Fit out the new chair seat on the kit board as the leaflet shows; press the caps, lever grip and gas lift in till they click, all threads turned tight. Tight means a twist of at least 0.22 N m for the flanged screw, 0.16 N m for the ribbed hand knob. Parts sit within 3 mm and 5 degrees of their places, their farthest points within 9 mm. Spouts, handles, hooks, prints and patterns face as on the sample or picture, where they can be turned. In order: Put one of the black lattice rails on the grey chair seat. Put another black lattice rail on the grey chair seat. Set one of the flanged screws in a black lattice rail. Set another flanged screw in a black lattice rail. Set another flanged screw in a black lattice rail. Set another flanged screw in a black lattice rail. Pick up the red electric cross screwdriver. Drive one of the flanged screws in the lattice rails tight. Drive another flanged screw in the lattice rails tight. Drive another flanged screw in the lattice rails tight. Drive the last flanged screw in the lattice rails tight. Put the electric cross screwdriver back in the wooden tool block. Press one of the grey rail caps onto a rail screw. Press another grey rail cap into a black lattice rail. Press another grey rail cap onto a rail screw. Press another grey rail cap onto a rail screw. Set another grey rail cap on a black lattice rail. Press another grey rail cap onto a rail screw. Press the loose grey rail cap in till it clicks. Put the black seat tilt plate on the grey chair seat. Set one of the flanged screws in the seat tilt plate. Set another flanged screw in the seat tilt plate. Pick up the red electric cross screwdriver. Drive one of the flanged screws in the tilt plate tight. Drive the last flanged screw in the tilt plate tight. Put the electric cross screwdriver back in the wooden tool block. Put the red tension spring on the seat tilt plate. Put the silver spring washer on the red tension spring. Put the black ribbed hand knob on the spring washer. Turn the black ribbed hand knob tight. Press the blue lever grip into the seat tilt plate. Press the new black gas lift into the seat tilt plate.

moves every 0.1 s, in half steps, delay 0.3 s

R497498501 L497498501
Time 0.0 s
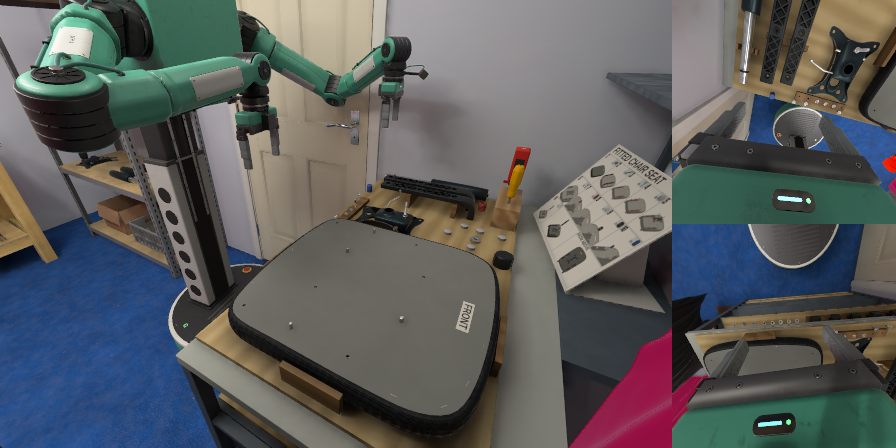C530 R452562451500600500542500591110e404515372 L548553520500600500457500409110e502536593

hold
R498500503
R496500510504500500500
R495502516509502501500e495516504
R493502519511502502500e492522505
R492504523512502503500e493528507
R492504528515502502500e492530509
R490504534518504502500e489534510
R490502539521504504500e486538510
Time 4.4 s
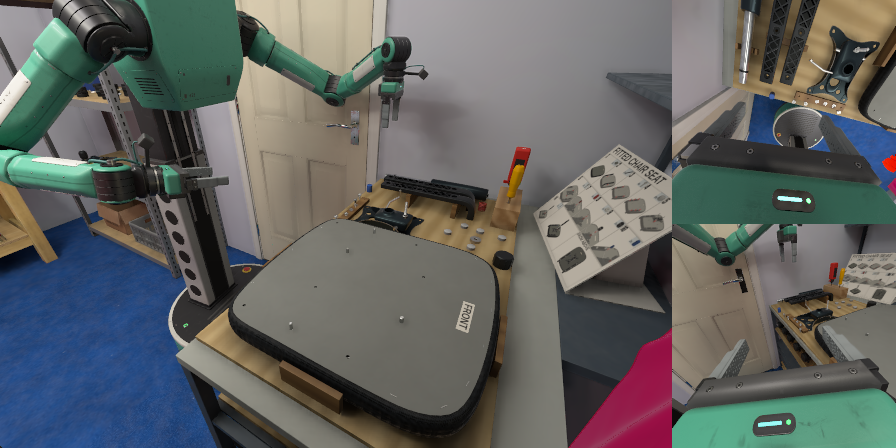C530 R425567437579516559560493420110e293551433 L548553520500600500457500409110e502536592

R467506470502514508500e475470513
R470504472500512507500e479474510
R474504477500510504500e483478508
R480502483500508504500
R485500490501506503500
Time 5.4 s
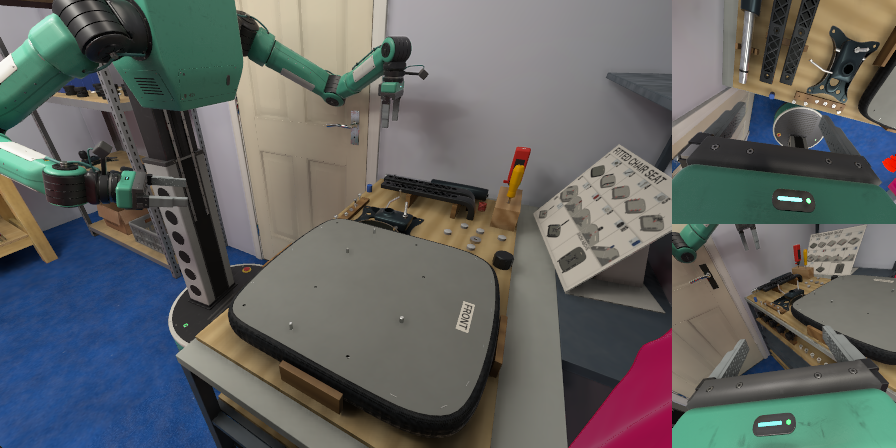C530 R411570422588525540541501409110e281537440 L548553520500600500457500409110e502536592

hold
hold
hold
R498498503
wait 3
B502499498
B508497489
B517493475
B528487460
B537483447
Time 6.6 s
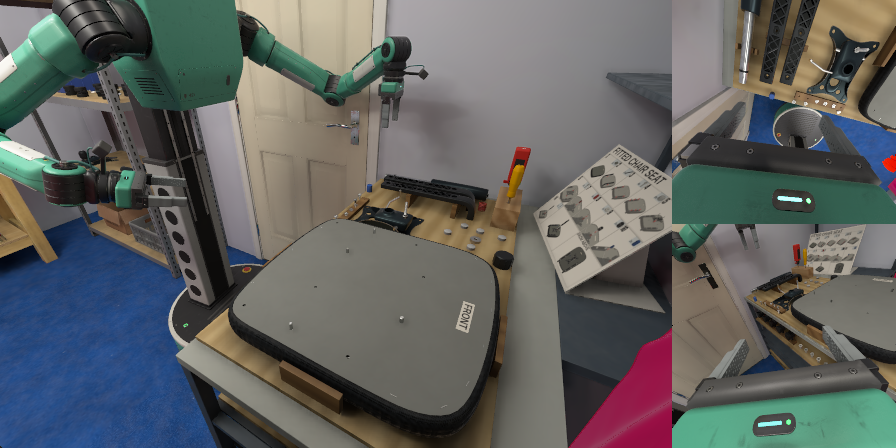C530 R411570422588525540541501409110e281537440 L548553520500600500457500410110e502536592

B544479437
B548477430
B550475426
B550475426
B548476429
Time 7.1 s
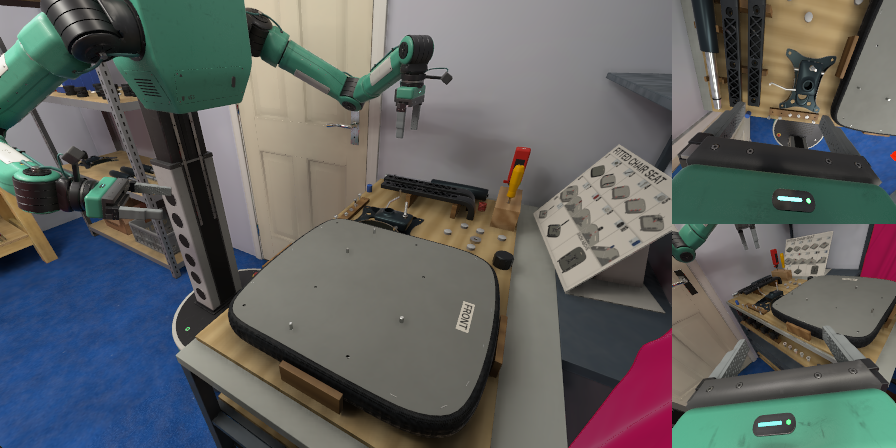C530 R406570404593525526526501403110e280537442 L556554480500600500444500417110e522536558

B544479436
B537483445
B529487458
B519492472
B508496487
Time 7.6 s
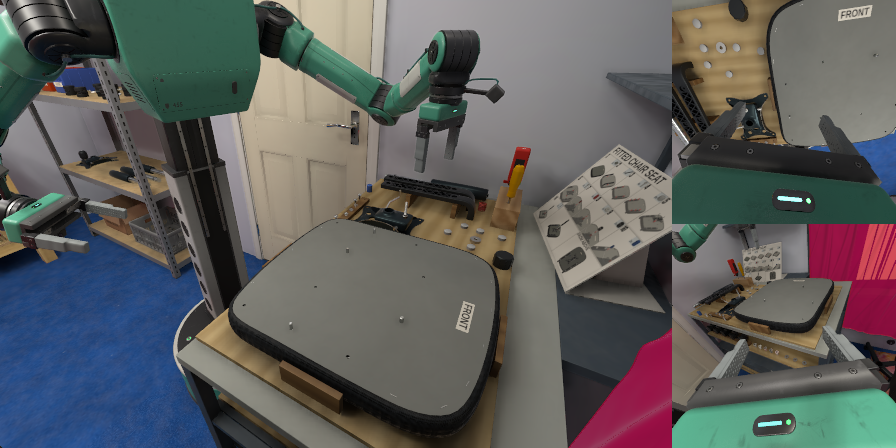C530 R390571377597525501500502400110e278537447 L555554411500600500424500435110e542536496

R500496507
hold
hold
hold
hold
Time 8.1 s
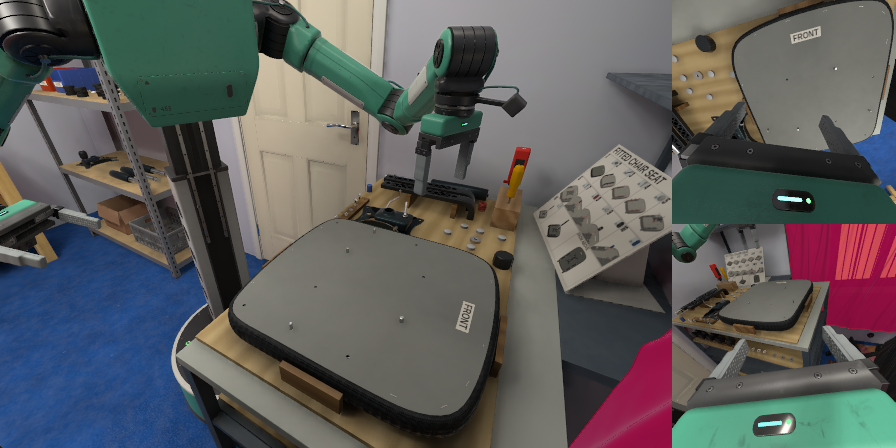C530 R383570369596525492491502400110e278537449 L550553388500600500419500442110e545536474

hold
hold
hold
hold
hold
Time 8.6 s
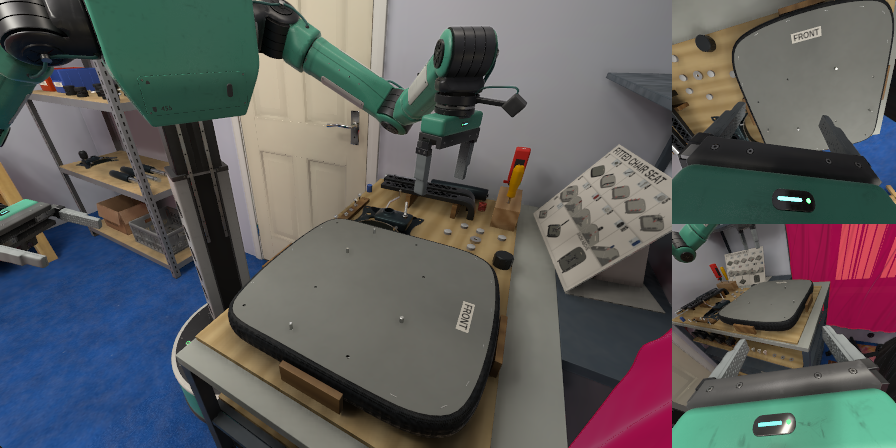C530 R383570369596525492491502400110e278537449 L550553388500600500419500442110e545536474

hold
hold
hold
hold
hold
